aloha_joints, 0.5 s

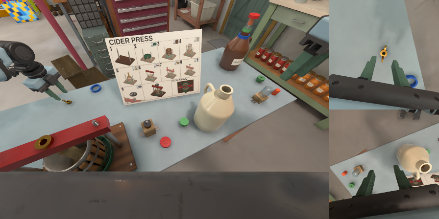R joints 147 64 -94 108 108 -105 28, 452 -347 1050, 0 0 -100, -30 95 0, 46. L joints -51 123 64 67 102 -76 -93, 573 506 827, -1 0 -100, 98 -18 -1, 38. Torso joints 360. Base. Head 0 56. Camera 201 0 1249, 56 0 -83, 0 -100 0
[-0.888, 2.147, 1.118, 1.172, 1.782, -1.318, -1.622, 0.35, 2.569, 1.118, -1.638, 1.884, 1.881, -1.840, 0.497, 0.42, 0.360, 0.000, 0.000, 0.000, 0.001, 0.979]

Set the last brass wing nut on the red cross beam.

[-0.931, 2.171, 1.056, 1.141, 1.816, -1.225, -1.632, 0.35, 2.568, 1.119, -1.639, 1.885, 1.881, -1.839, 0.496, 0.42, 0.361, 0.000, 0.000, 0.000, -0.001, 0.979]
